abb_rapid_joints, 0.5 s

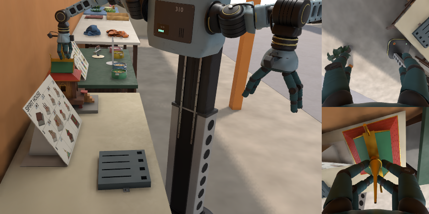R joints 64 114 -100 72 113 -62 93, 149 -720 1044, 0 0 -100, -79 -62 0, 20, tips 19 -18 130, 19 18 131, -19 4 126, -19 -6 126. L joints 56 116 -53 114 -75 89 -87, 303 504 1216, 0 0 -100, 0 -100 0, 112, tips 19 66 131, 19 -66 131, -19 -66 131, -19 66 131. Torso joints 876. Base. Camera 1070 760 1500, -70 -58 -40, -66 75 6
T_ROB_R: MoveAbsJ [63.8,114.1,-100.2,71.9,112.9,-62.1,93.0], vmax, fine, tool0;
T_ROB_R: g_MoveTo 19.7;
T_ROB_R: Set_thumb [18.5,-17.8,130.2];
T_ROB_R: Set_index [18.6,18.1,130.8];
T_ROB_R: Set_middle [-18.6,4.3,126.1];
T_ROB_R: Set_ring [-18.6,-6.1,126.5];
T_ROB_L: MoveAbsJ [55.6,116.0,-53.0,114.1,-74.7,89.0,-87.2], vmax, fine, tool0;
T_ROB_L: g_MoveTo 111.7;
T_ROB_L: Set_thumb [18.6,66.1,131.0];
T_ROB_L: Set_index [18.6,-66.2,131.0];
T_ROB_L: Set_middle [-18.6,-66.2,131.0];
T_ROB_L: Set_ring [-18.6,66.2,131.0];
Set_torso [876.3];
Set_base [0.0,0.0,0.0];

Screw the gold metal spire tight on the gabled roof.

T_ROB_R: MoveAbsJ [61.3,113.7,-98.6,72.6,113.8,-61.6,111.7], vmax, fine, tool0;
T_ROB_R: g_MoveTo 4.9;
T_ROB_R: Set_thumb [18.7,4.5,120.5];
T_ROB_R: Set_index [18.6,-15.7,112.8];
T_ROB_R: Set_middle [-18.6,-14.1,115.3];
T_ROB_R: Set_ring [-18.6,12.4,115.7];
